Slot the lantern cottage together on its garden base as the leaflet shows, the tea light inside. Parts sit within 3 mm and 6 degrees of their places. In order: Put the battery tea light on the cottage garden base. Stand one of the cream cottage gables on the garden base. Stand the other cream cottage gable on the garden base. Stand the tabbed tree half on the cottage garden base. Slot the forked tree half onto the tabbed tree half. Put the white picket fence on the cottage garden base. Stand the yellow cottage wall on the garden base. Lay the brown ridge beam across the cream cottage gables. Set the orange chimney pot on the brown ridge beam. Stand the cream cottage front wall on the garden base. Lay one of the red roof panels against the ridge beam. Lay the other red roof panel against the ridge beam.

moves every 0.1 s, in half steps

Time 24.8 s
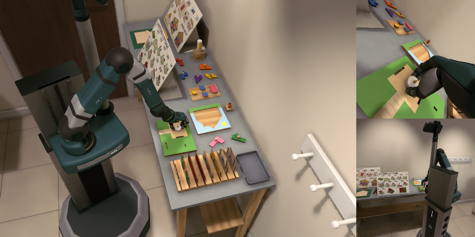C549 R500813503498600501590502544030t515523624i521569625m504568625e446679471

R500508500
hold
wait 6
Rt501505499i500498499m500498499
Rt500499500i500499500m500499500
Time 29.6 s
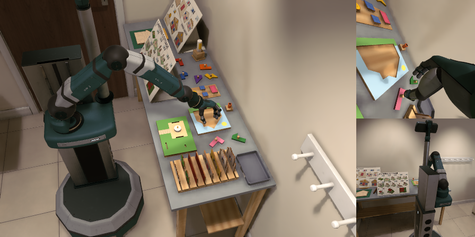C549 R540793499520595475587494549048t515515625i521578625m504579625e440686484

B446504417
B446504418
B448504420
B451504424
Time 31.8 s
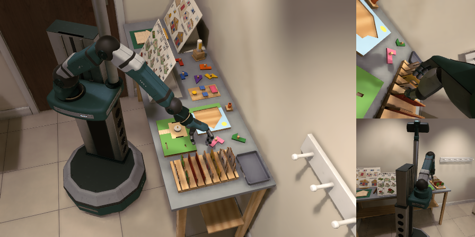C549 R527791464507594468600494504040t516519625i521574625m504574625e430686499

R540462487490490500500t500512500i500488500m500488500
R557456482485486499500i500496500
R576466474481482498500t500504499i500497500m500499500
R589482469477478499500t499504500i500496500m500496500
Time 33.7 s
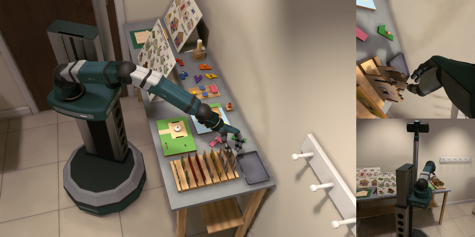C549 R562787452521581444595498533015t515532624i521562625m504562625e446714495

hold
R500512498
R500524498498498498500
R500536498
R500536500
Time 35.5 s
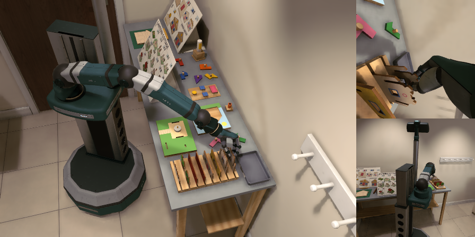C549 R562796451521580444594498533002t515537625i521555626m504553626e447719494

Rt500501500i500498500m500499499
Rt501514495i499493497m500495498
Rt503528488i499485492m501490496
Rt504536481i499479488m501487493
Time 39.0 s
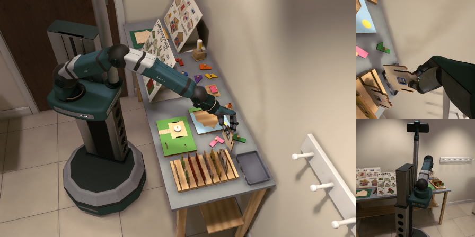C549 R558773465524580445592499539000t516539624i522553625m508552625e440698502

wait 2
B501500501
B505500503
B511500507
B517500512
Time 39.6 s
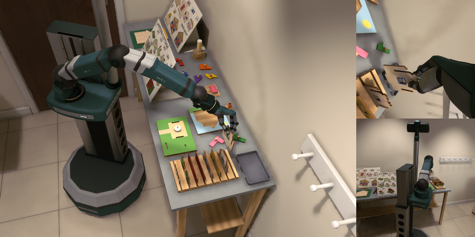C549 R558773465525580445592499540000t516539624i522553625m508552625e440698500

B523500516
B529500519
B535501523
R500498500 B540501527
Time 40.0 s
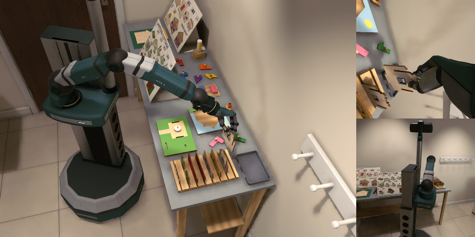C549 R559773464528580447589499545000t516539624i522553625m508552625e439698493

B545501530
B550501532
B554502537
B559502540
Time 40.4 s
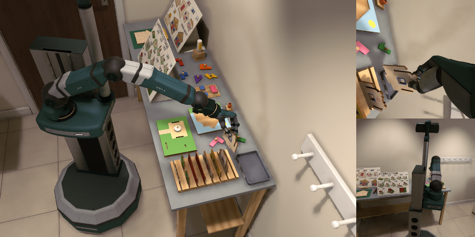C549 R560772462533580450585499553000t516539624i522553625m508552625e438698479

R500500502 B562502542
B566503543
B569503547
B572503547
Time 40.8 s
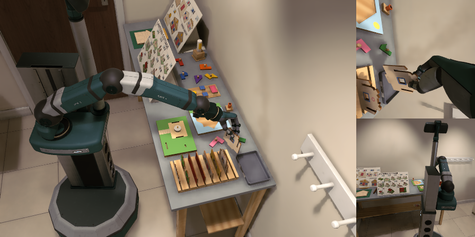C549 R562772461539580454577499564000t516539624i522553625m508552625e439698462

R500500498500500500500 B573503548
B575504551
R500500502 B576504552
B577504551
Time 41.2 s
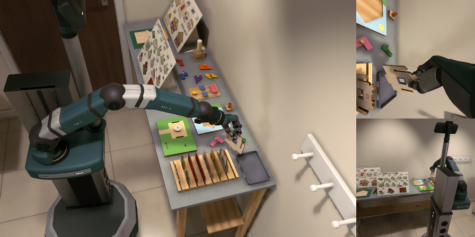C549 R565772459545580461567499574000t516539624i522553625m508552625e442698442

B578504550
B578504551
B576504550
B575504549
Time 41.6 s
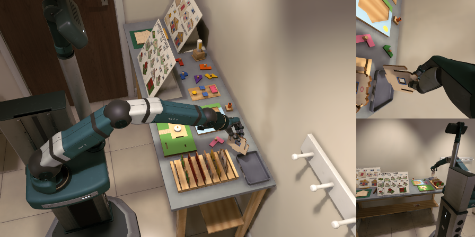C549 R568772456551580468555499583000t516539624i522553625m508552625e449698421

B574504548
B571503547
B569503545
B566503544
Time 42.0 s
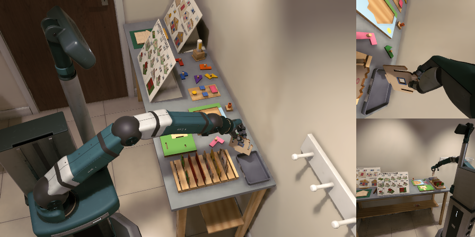C549 R571772455555580475543499590000t516539624i522553625m508552625e459698404

B563503542
B558503538
B555502535
B551502533
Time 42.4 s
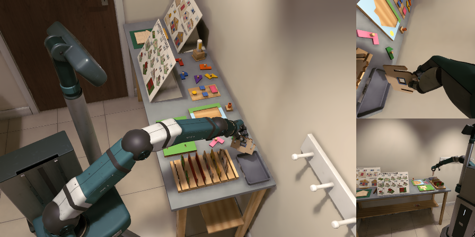C549 R574772455557580482532499595000t516539624i522553625m508552625e468698390

B545502530
B540502527
R499500502 B535501521
B529501516
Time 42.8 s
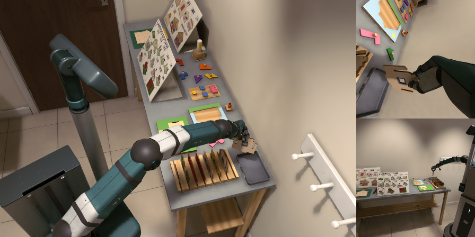C549 R575773455559580487524499597000t516539624i522553625m508552625e475698382

R501498496 B523501513
B518501511
B512501507
B506501503
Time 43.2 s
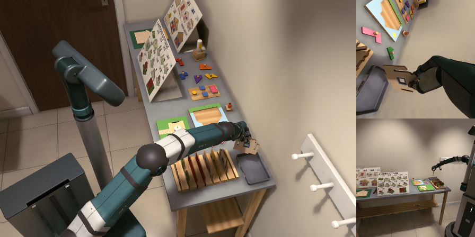C549 R577772453559580489521499598000t516539624i522553625m508552625e479697377

B501501507
R499500501 B500501520
R497500503 B500501539
B500501554
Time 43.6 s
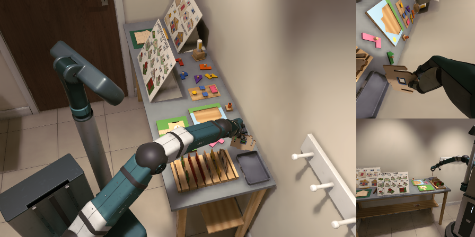C549 R571773461559580492516499599000t516539624i522553625m508552625e478698380

R499498501 B499501564
R499498501 B499501571
B500501573
B500501571
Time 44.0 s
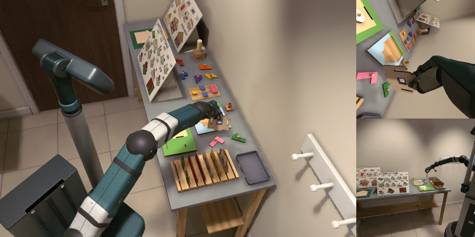C549 R545772490560580503496499600000t516539624i522553625m508552625e469698392

B500501562
B499501551
R499500498 B499501537
R501500497 B499501520
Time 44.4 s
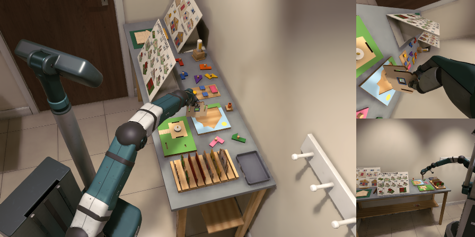C549 R521773508559580512481499598000t516539624i522553625m508552625e461698400

hold
R504498498
hold
hold
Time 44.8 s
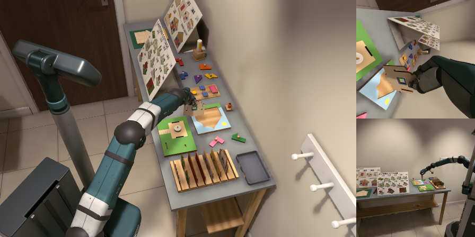C549 R520772509559580513480499598000t516539624i522553625m508552625e460698400

R497500499 B500500500
R487508501500498500500
R474518505502496499500
R453532512504494498500
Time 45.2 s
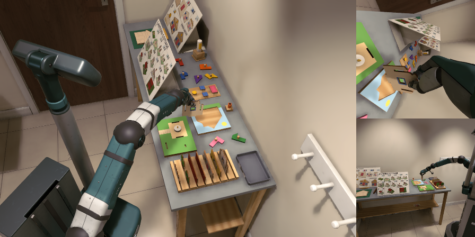C549 R517774509559580514479498598000t516539624i522553625m508552625e459698401

R435542515504490498500
R423552518504488498500
R422556516504490500500
R436554514504492500500
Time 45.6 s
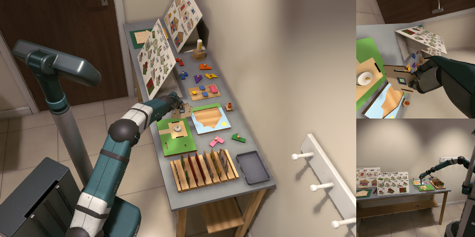C549 R503784513558579520472496596000t516539624i522553625m508553625e455699404

R456548510502494499500
R478536505502496499500
R490526502
R496512500
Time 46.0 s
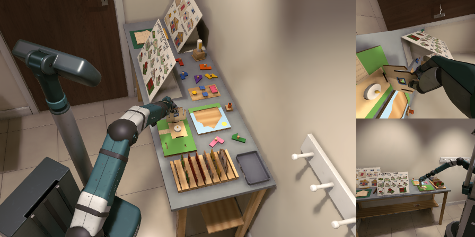C549 R497792514558578523469494595000t516539624i522553625m508553625e453702406

hold
hold
hold
R500500500
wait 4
R499502498
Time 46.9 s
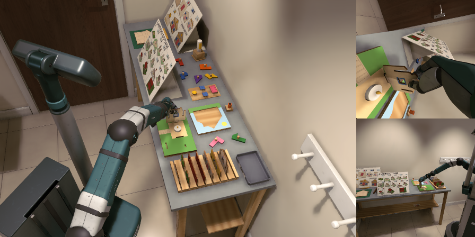C549 R497793514558578523469494595000t516539624i522553625m508553625e453702406

hold
R500504500
R500504500
hold
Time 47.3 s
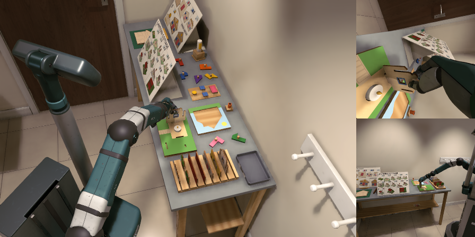C549 R497794514558578523469494595000t516539624i522553625m508553625e453703406

hold
R500502500
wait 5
R500498500
R500496500
R500496500501502502500
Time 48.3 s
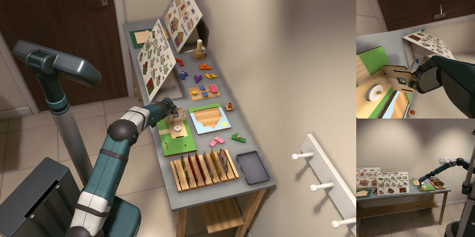C549 R497794514558578523469494595000t516539624i522553625m508553625e453703406

hold
R500500500501502502500
R500502500
R500504500
